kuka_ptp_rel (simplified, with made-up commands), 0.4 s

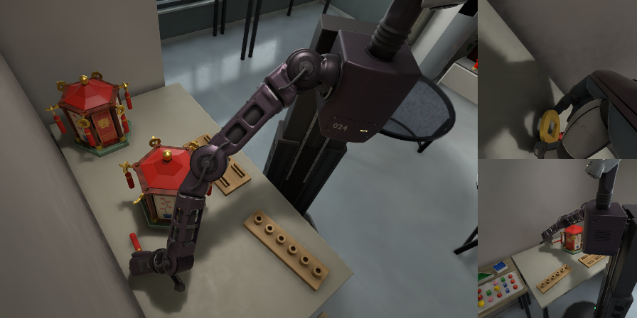R joints 46 41 -87 39 38 -64 83, 422 -504 16, -43 -21 -88, 43 -90 0, 24, tips 13 13 104, 13 62 106, 5 37 61, -8 34 55, -18 33 50. Torso joints 796. Base. Camera 668 -293 910, -62 2 -78, -12 99 12

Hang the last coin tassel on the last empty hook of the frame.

PTP_REL {A1 2.17, A2 6.69, A3 0.68, A4 12.92, A5 -0.74, A6 -6.81, A7 1.58}
GRIP(22.2)
